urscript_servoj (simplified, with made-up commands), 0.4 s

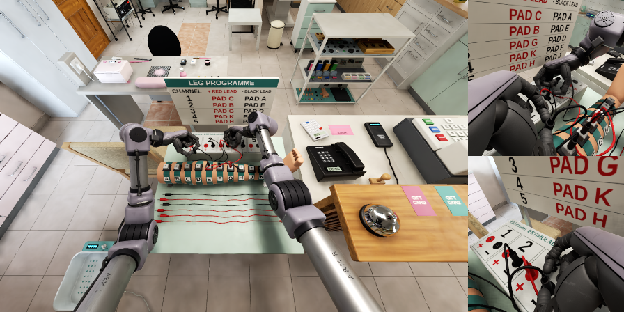R joints 58 -12 32 38 -71 -7, 664 32 936, -40 56 -73, 88 45 -14, 10, tips 16 29 108, 22 64 109, 5 44 74, -11 40 66, -27 38 59. L joints 34 11 94 61 -100 12, 563 160 1031, -36 -60 -71, -89 45 7, 0, tips 15 -35 109, 22 -56 110, 5 -45 63, -12 -43 55, -28 -41 51. Torso joints 802. Base. Head 0 60. Camera 227 0 1579, 50 0 -87, 0 -100 0
right: servoj([1.0114, -0.2152, 0.5672, 0.6648, -1.2398, -0.1142])
right: rq_move(229)
right: set_thumb([0.016, 0.029, 0.108])
right: set_index([0.022, 0.064, 0.109])
right: set_middle([0.005, 0.044, 0.074])
right: set_ring([-0.011, 0.040, 0.066])
right: set_little([-0.027, 0.038, 0.059])
left: servoj([0.5885, 0.2002, 1.6367, 1.0703, -1.7393, 0.2118])
left: rq_move(254)
left: set_thumb([0.015, -0.035, 0.109])
left: set_index([0.022, -0.056, 0.110])
left: set_middle([0.005, -0.045, 0.063])
left: set_ring([-0.012, -0.043, 0.055])
left: set_little([-0.028, -0.041, 0.051])
set_torso([0.802])
set_base([0.000, 0.000, 0.0000])
set_head([0.0016, 1.0477])

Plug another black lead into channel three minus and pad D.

right: servoj([0.8724, -0.2278, 0.9710, 0.5741, -1.4417, 0.0648])
right: rq_move(230)
right: set_thumb([0.015, 0.029, 0.109])
right: set_index([0.022, 0.063, 0.109])
right: set_ring([-0.012, 0.040, 0.066])
left: servoj([0.4611, 0.2167, 1.7268, 1.0816, -1.6956, 0.1957])
left: set_thumb([0.019, -0.048, 0.103])
left: set_index([0.021, -0.043, 0.101])
set_base([0.000, 0.000, 0.0001])
set_head([0.0046, 1.0483])
